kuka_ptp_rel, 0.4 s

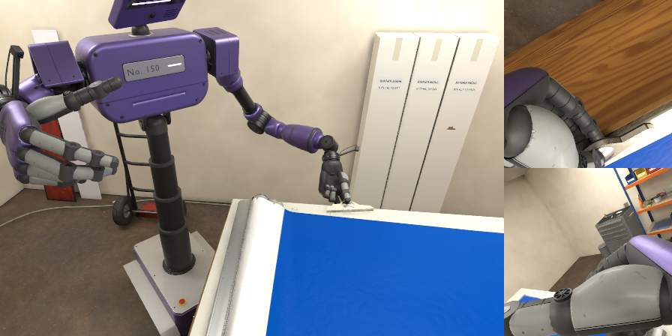R joints 43 64 -16 121 -118 53 -84, 794 -380 1519, 45 81 -38, 88 -46 5, 123, tips 147 -14 180, 38 147 225, 7 124 219, -17 64 183, -38 72 184. L joints -6 32 15 91 76 -58 121, 736 592 909, 82 -57 0, 0 0 100, 8, tips 27 -65 217, 41 -99 219, 11 -99 219, -18 -75 98, -39 -73 89. Torso joints 656. Camera 1471 -507 1840, -69 51 -51, 60 80 -1

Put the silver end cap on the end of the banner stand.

R: PTP_REL {A1 -0.08, A2 0.08, A3 0.08, A4 0.08, A5 0.03, A6 -0.03, A7 0.04}
R: GRIP(109.8)
R: SET_thumb({thumb_x 17.5, thumb_y 5.7, thumb_z -15.8})
R: SET_index({index_x 0.3, index_y -10.8, index_z -1.7})
R: SET_ring({ring_x 1.5, ring_y -12.8, ring_z -18.6})
R: SET_little({little_x 1.5, little_y -4.7, little_z -5.8})
L: PTP_REL {A1 -0.74, A2 0.80, A3 0.93, A4 1.66, A5 0.28, A6 -0.76, A7 1.27}
L: GRIP(0.0)
